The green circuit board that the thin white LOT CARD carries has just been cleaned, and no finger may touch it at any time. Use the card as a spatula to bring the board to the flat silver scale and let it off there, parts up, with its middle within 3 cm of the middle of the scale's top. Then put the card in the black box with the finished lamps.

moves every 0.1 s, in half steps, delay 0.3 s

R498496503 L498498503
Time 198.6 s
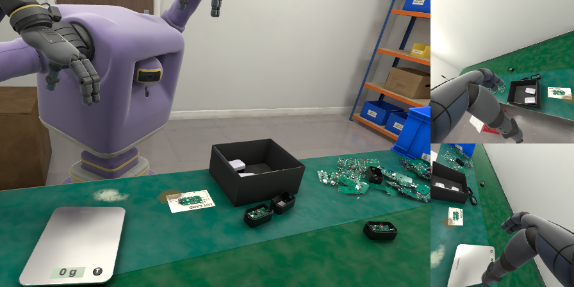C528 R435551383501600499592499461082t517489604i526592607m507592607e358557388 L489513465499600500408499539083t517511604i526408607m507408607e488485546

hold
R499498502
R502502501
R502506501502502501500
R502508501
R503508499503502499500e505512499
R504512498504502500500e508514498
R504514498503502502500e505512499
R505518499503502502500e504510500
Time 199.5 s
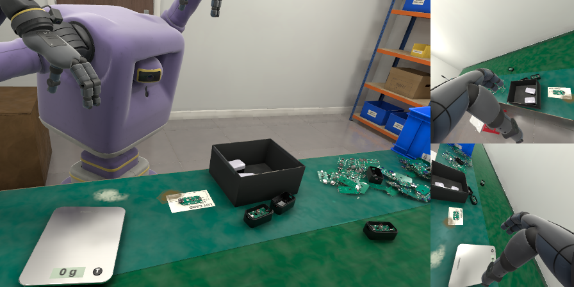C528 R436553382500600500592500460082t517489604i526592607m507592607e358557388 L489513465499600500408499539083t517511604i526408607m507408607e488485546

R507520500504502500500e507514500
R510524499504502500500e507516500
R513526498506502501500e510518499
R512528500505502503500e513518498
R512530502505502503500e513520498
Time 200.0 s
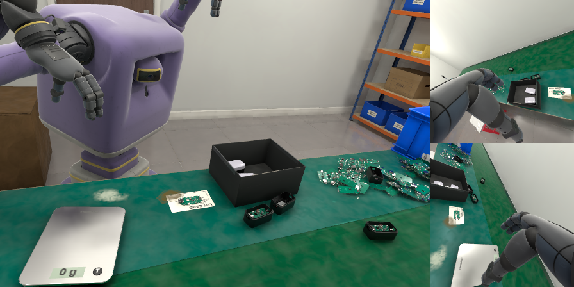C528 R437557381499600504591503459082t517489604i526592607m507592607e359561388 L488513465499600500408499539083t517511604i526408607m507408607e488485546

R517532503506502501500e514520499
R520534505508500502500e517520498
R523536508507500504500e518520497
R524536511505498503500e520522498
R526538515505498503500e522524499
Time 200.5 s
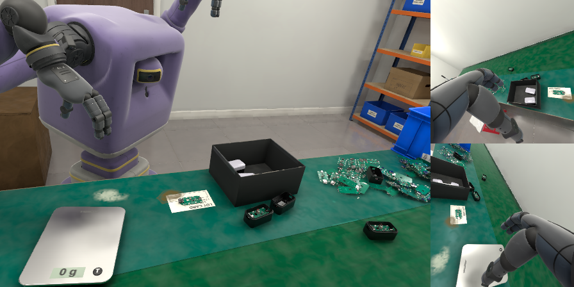C528 R442567381497599511590507457082t517489604i526592607m507592607e362567388 L489513465499600500408499539083t517511604i526408607m507408607e488485546

R530538517505498503500e527522497
R530536520505496503500e527522497
R532536521505494503500e530522496
R534536524502494504500e532520497
R536536530502494504500e534520497
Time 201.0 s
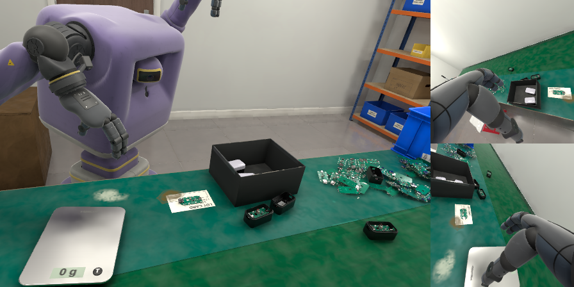C528 R449578383493598517590513459082t517489604i526592607m507592607e368573387 L489513465499600500408499539083t517511604i526408607m507408607e488485546

R537532532501492503500e536518498
R537532532501492503500e539516497
R536530534500490504500e539514497
R535530536500490504500
R535526536498490503500
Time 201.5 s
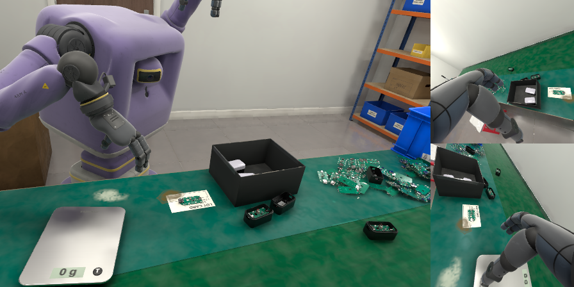C528 R459589390488597519592518465082t517489604i526592607m507592607e377579387 L489513465499600500408499539083t517511604i526408607m507408607e488485546

R534524538496488502500e540508498
R533522539494488503500e540504498
R531520538494488503500e540502498
R529518537494488503500e540502498
R526518535494490503500e538500498
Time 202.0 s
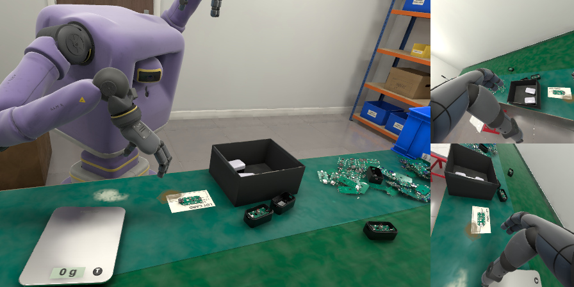C528 R469597399482597517594522475082t517489604i526592607m507592607e388581386 L489513465499600500408499539083t517511604i526408607m507408607e488485546

R522516533492490502500e536498498
R522512531492490502500e535498499
R520512530492490502500e535496499
R516512528492490502500e531494499
R514510524492490502500e528494500
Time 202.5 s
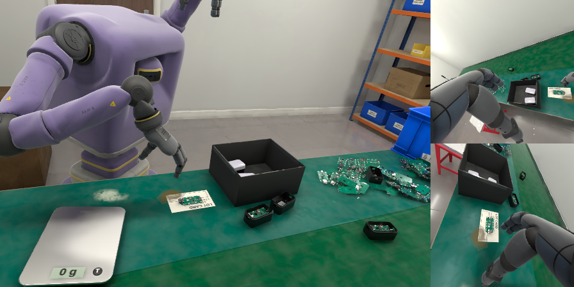C528 R477603408477597508596524483082t517489604i526592607m507592607e398581385 L489513465499600500408499539083t517511604i526408607m507408607e488485546

R513508521492490502500e528492500
R511508520490492501500e525492500
R511506518491492500500e522494501
R507504516493494500500e519494499
R506504513495494501500e517494498
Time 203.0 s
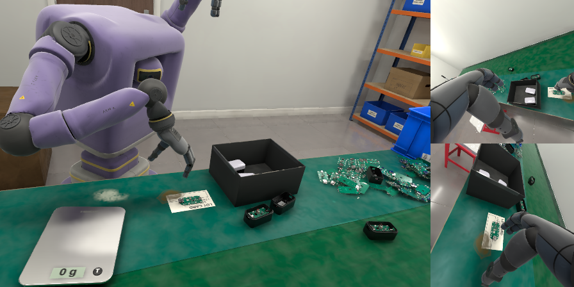C528 R482607414474597498596525490082t517489604i526592607m507592607e406579385 L489513465499600500408499539083t517511604i526408607m507408607e488485546

R505502512495496501500e516494500
R504502509496496500500e512496500
R502500508e508500502
R500500504497498501500e506498501
hold
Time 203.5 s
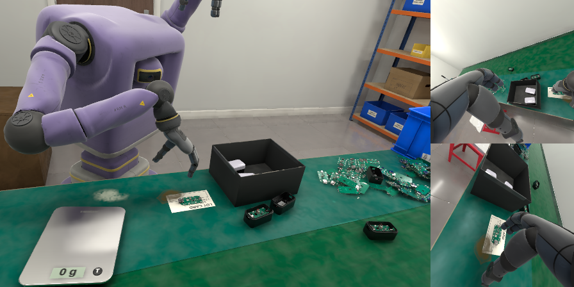C528 R485609418474596490596526494082t517489604i526592607m507592607e411577384 L489513465499600500408499539083t517511604i526408607m507408607e488485546

hold
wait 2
R498496503
R497494505
hold
hold
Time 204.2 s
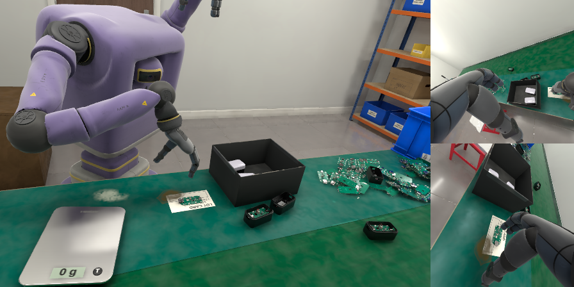C528 R485610418474596488596526495082t517489604i526592607m507592607e412577384 L489513465499600500408499539083t517511604i526408607m507408607e488485546

R500498500
R505506487
R511514469
R519524451
R522530441
R520534440
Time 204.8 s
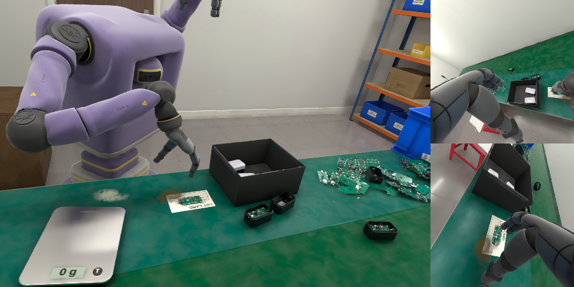C528 R485610417474596488596526495082t517489604i526592607m507592607e412577384 L489513465499600500408499539083t517511604i526408607m507408607e488485546

R518534448
R512536467
R505538487
R501530498
R498520503498500499500
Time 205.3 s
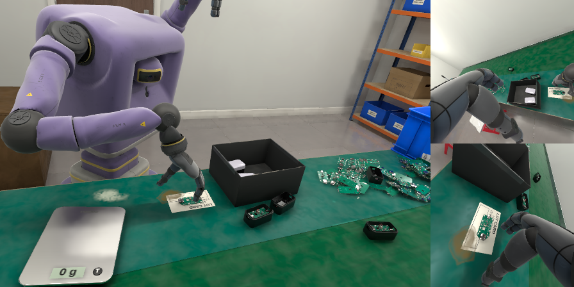C528 R491619402473596488596526495082t517489604i526592607m507592607e410577384 L489513465499600500408499539083t517511604i526408607m507408607e488485546

R495512509
R494504515
R491502520
R490502522
R489502519
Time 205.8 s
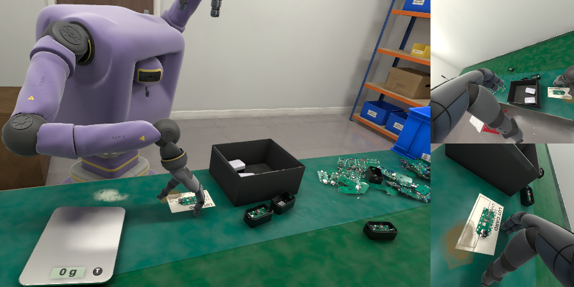C528 R492627400474596487597526495082t517489604i526592607m507592607e409580385 L489513465499600500408499539083t517511604i526408607m507408607e488485546

R491502516
hold
hold
hold
R492502509
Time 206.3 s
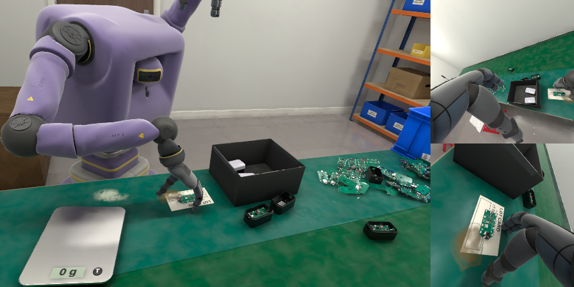C528 R490627404475596487597525495082t517489604i526593606m507593606e408580385 L489513465499600500408499539083t517511604i526408607m507408607e488485546

R489502515
R487502523i500499501
R483502530i500498501
R481502533
R480502535
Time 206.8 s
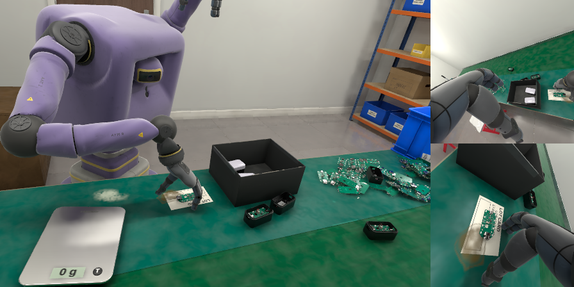C528 R489627406475596487597524495082t517489604i526593606m507593606e408581385 L489513465499600500408499539083t517511604i526408607m507408607e488485546

R480502535
R480502535
R480502535
R479502536i500498501
R479502536
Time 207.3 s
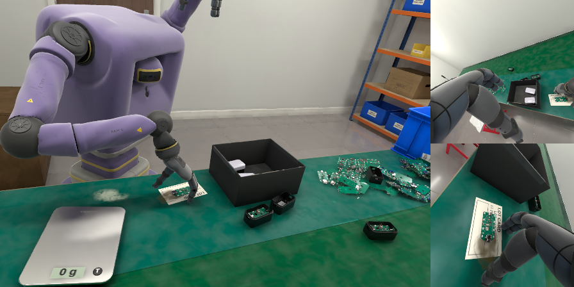C528 R486627413475596487597524495082t517489604i526593606m507593606e407582386 L489513465499600500408499539083t517511604i526408607m507408607e488485546

R480500535i500497501
R483500530
R486502520
R491502511
Ri500498500
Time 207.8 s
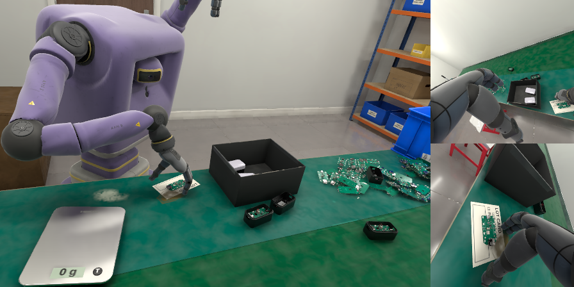C528 R481627422475596487597525495082t517489604i526592607m507592607e407584387 L489513465499600500408499539083t517511604i526408607m507408607e488485546

hold
hold
R493502508
R489502512
R483502518
R480502523e500500500
